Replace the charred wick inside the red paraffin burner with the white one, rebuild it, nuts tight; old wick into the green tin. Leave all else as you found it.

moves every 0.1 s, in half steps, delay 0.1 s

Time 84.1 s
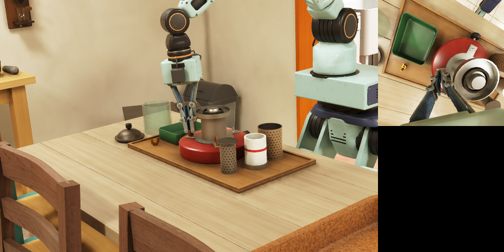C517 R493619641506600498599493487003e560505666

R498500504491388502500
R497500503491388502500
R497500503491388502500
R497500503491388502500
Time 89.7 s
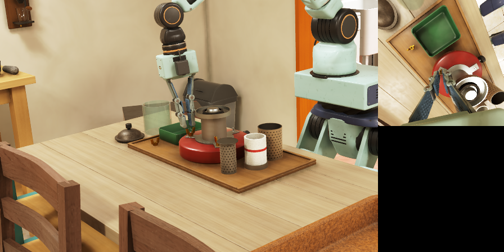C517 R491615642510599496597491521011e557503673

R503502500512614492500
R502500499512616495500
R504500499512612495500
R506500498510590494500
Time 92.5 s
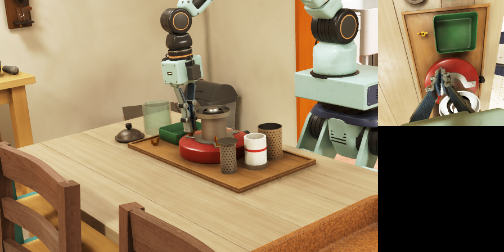C517 R493619641506600498560498580003e556503675

R497498503491390502500
R497498503493388504500
R497498503491388505500
R498498501491390505500
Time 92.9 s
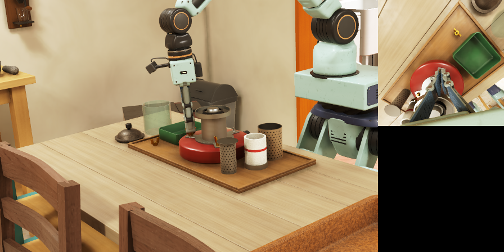C517 R493619641507600498482503598003e553503681

R498498501491390505500
R498498501491388505500
R498498501490388503500
R498498501490388503500
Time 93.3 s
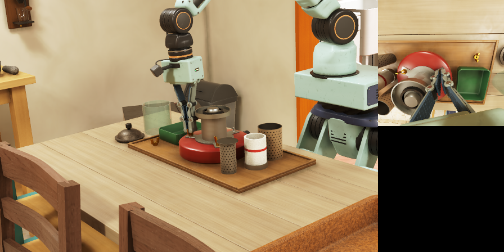C517 R493619641506600498415506552003e550503686

R498498501490388503500
R498498501491390502500
R498498501491390502500
R498498501491390502500
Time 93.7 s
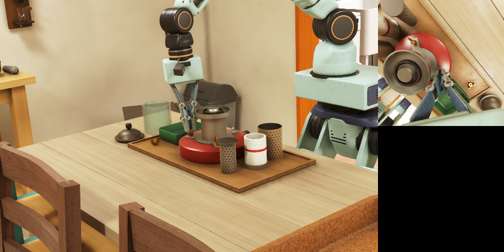C517 R493619641506600498404505471003e546504692

R498498501491390502500e476514539
R498496501491390502500
R498496501490390501500
R498496501489388499500
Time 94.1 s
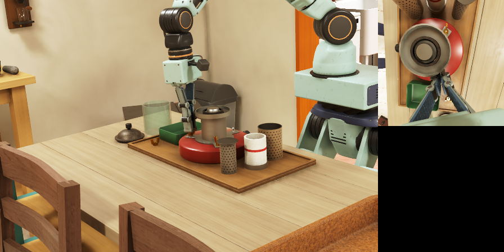C517 R493619641506600498458500409003e542507699

R497496503487390498500
R497496503487394498500
R498496504489414499500
R500496503490438501510
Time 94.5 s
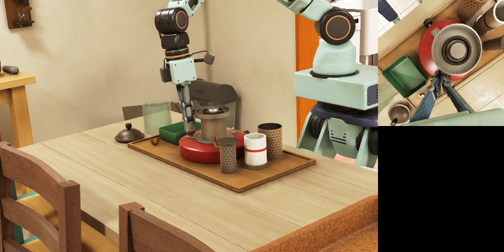C517 R493619641510599497536493407003e536512706

R500496503493466501505
hold
hold
R500500500
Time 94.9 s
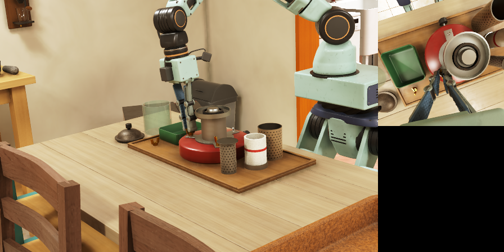C517 R493619642511599495555490417011e534514709

R497488500
R496478501502508499500
R496482501506548498500
R496492501510590497500
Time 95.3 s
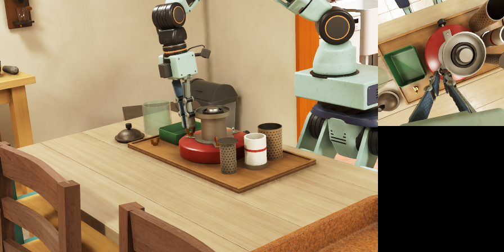C517 R492616642511599495548490413011e535514709

R497498500513608497500
R500500500512614495500
R500500500512614495500
R500500500512612495500
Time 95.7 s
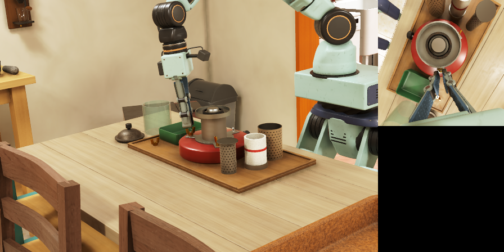C517 R492615642510599495470498405011e539509703

R499500498512612495500
R500500500512612495500
R500500500512614495500
R500500500510614494500
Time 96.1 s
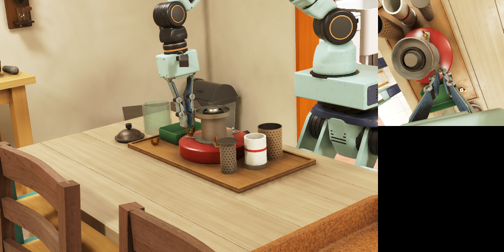C517 R491615642509599495408506460011e544505697

R500500500510614494500e513494478
R500500500512614495500
R504500499513612494500
R506500498512608492500
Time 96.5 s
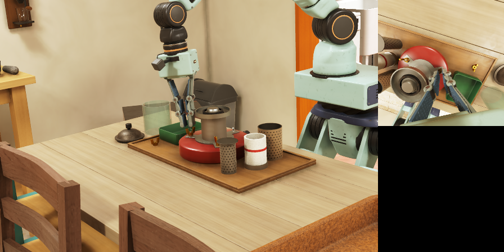C517 R492615642509600496411510544011e547503691

R503500497509590495500
R503502500506566498500
R503508500503534497500
R502514499
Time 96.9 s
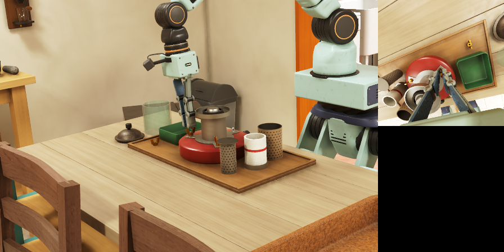C517 R492615642510599496452508587011e550502686

R500518500500498500500
R502514499498492501489
R500508500
hold
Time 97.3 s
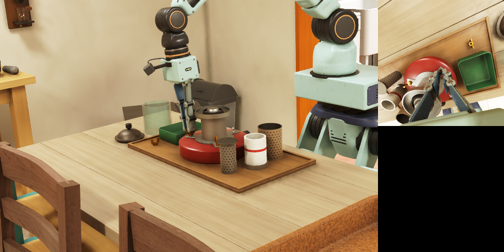C517 R493618641510599495450509586007e549503686

hold
hold
hold
hold
hold
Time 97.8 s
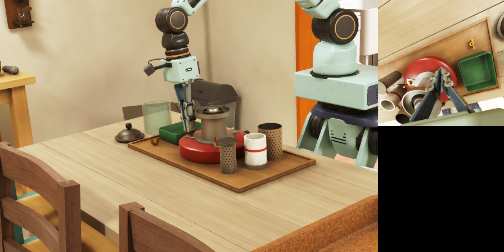C517 R493619641510599496450509586003e549503686

R500500503498472501500
R500500503494442502500
R500500503491418505500
R500500503490404506500
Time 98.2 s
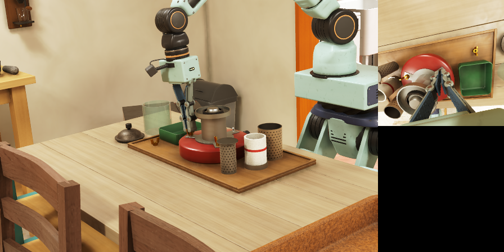C517 R493619641510599497428509568003e548504686

R500500503490396506500
R500500503488394505500
R500498503488394505500
R498498504491394505500
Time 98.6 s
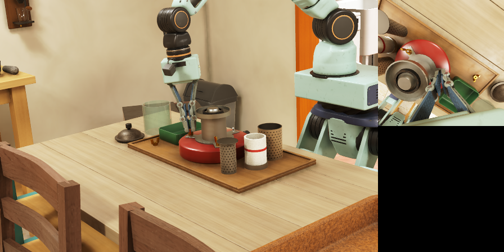C517 R493619641508600497400508498003e546504691

R498496504491394505500
R498496504491400505500
R497494503493416504500e483510530
R498494501497440503500
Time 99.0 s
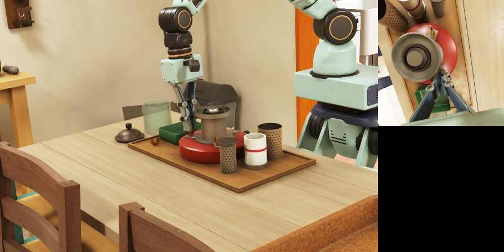C517 R493618641507600496429502430003e543505697

R498498501498468501500
R498500501498488501500
hold
hold
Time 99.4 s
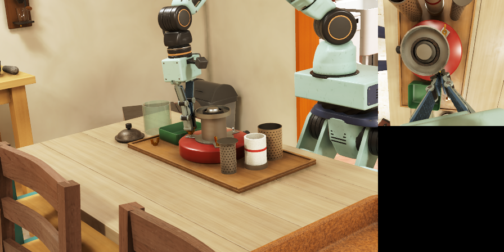C517 R493618641507600496446501416003e542507700

R498488501
R497476503
R488466505
R482464507500506500500
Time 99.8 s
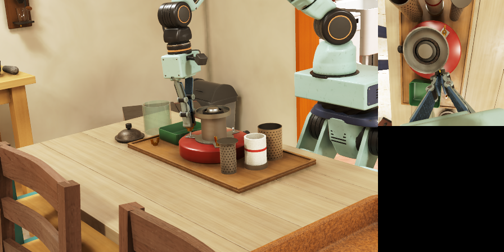C517 R492615642506600497445501416003e543506700

R481462506503528500500
R484460506504556499500
R468460509506584500500
R451468516508604501500
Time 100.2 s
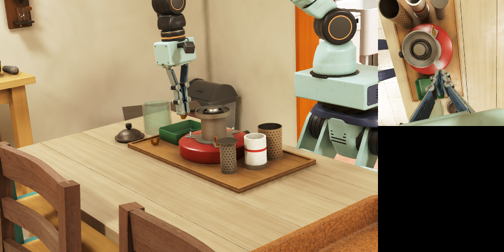C517 R488606643505600497423502436003e545503700

R446504517507610499500
R452542515506612500500
R467566510505614503500
R480574504504612505500
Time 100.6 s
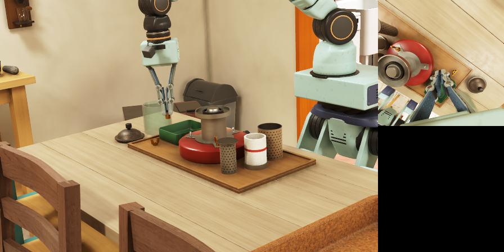C517 R477609647503600499401503515003e544506694

R490574503504610505500
R494568502503596503500
R498554501501556502500
R500542500500520500500
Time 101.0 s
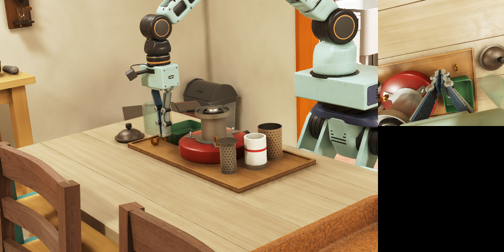C517 R475625648500600500437500578003e542510686

R500526500
R502514499
R500506500
R500504500500500500512
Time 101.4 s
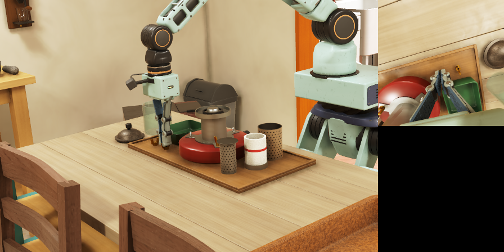C517 R475630648500600500440500580003e540513685

hold
hold
hold
hold
hold
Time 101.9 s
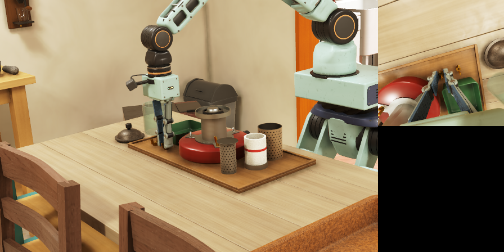C517 R475630648500600500440500580018e540513684

R500484500
R502466499500504500500
R511442491501524502500
R523428481503544500493
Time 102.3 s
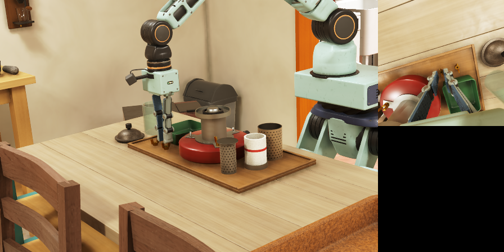C517 R475625648500600500443500582018e541512685

R536420469504558502500e545462485
R546422461506562500500e550464481
R553428455504562499500
R558432448503564500500
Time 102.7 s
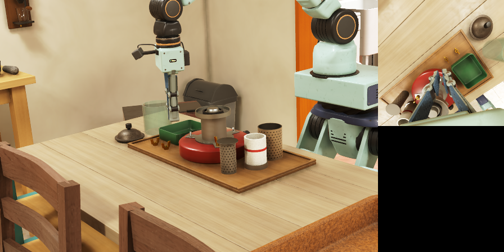C517 R484608640499600503483497599011e551503681

R560440447504564502500
R563446444505564503500
R567456440505564503500
R571472439503564503500
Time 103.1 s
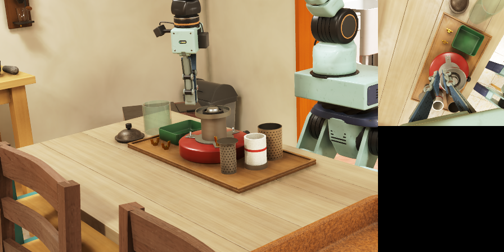C517 R497595628499600507531494595011e563498675

R564502443503560503500
R553532452503556503500
R535564467503552503500
R518578484503546503500
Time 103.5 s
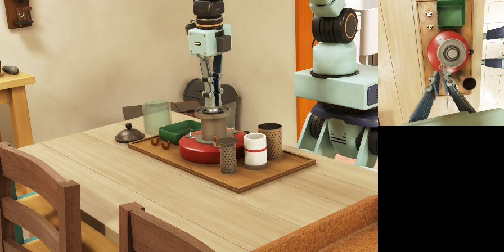C517 R510597616499600509569494572011e570498668

R506570495501528502500
R502548499
R498522501
hold
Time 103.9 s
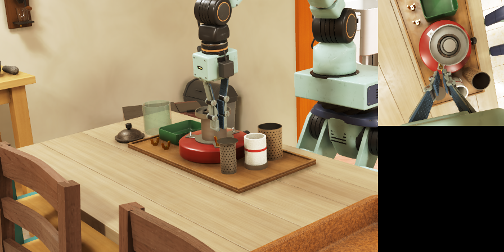C517 R511611615499599510580494559011e569502662

R500500500
hold
R500502500
R498514504
R495528510
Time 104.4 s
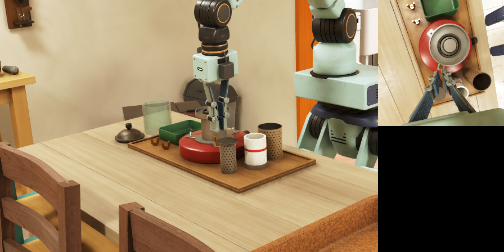C517 R511611615499600510580495560011e569502662

R495532512
R496528511
R501522507
R500516503
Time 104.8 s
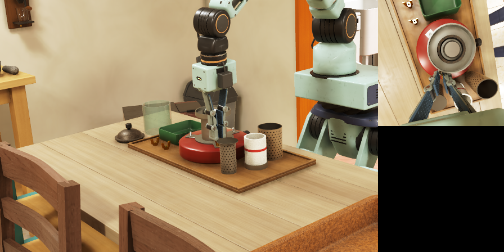C517 R510618617499599510580494560011e567504661

R500508500
hold
hold
R500500500500500500489
hold
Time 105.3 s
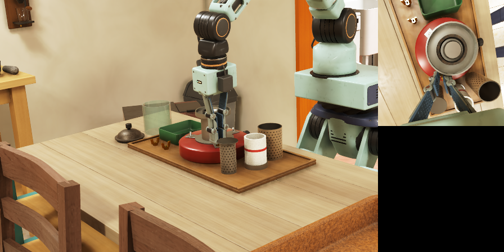C517 R510619617499599510580495560011e567504661

hold
hold
hold
hold
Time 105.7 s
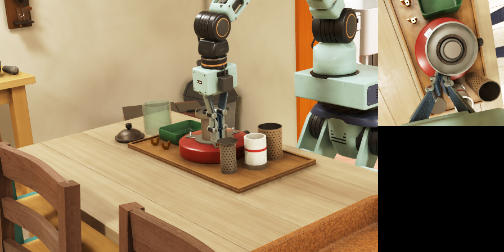C517 R510619617499599510580495560004e567504661

hold
hold
R499498498499478498500
R499498498499452496500
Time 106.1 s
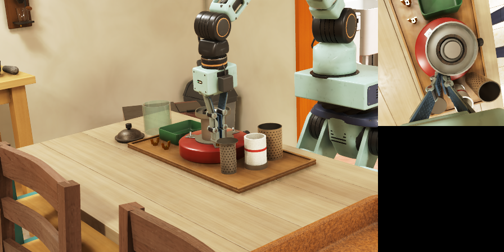C517 R510619617499600510579495561004e567504661

R500498500499424493500
R500498500499404493500
R500498500499394490500
R500498500499392490500
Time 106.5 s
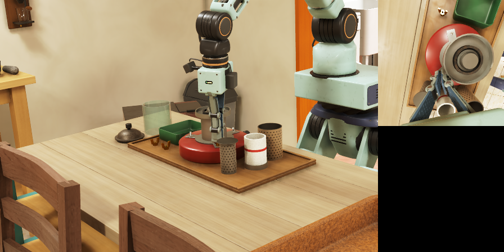C517 R510619617497600508530493595003e565503664

R500498500501392492500
R500498500501394492500
R500498503503394492500e470506523
R500498503503394492500
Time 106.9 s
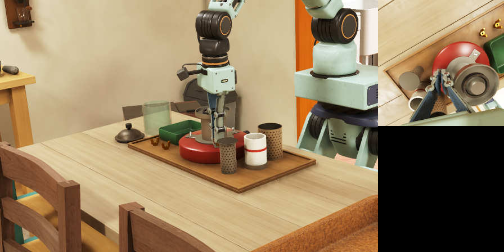C517 R510619617498600506451494587003e560503670

R500498503502392493500
R500498503502392493500
R500498503502392493500
R498498504503394495500
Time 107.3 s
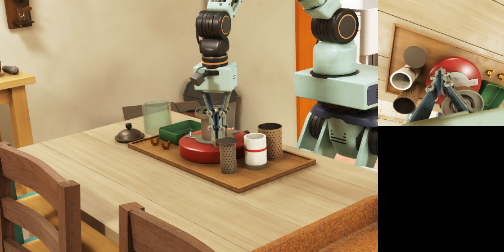C517 R511619617499600505403497524003e554504675

R498498504503394495500
R497498503503394495500
R497498503502392493500
R497498503502394493500
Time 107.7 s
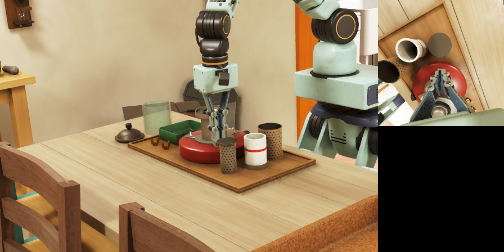C517 R511619617499600506416502446003e550506679

R495498504502392493500e470520523
R495498504502392493500
R494498502502392490500
R496498501503392492500
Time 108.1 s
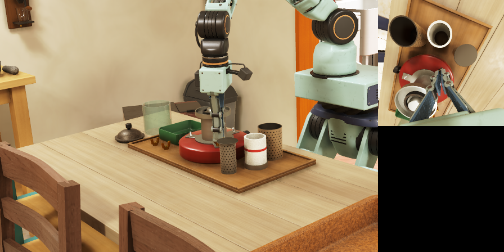C517 R511619617499600507481507402003e544509684

R496498501506394492500
R496498501506396492500
R496498501506416492500
R496498501503440495510
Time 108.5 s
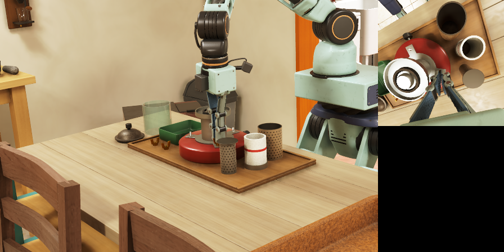C517 R511619617499600510556509417003e539514686

R496498501503468497505
hold
hold
R502500499500500500500
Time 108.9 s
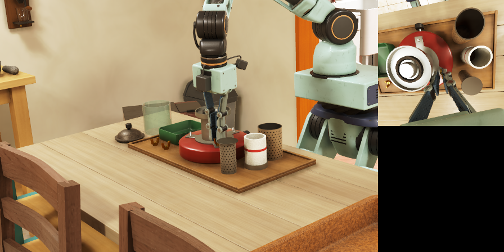C517 R510619617499599511572508431011e538516686

R502488496
R502478496500508500500
R502482496498548504500
R502492496498592510500e517484489
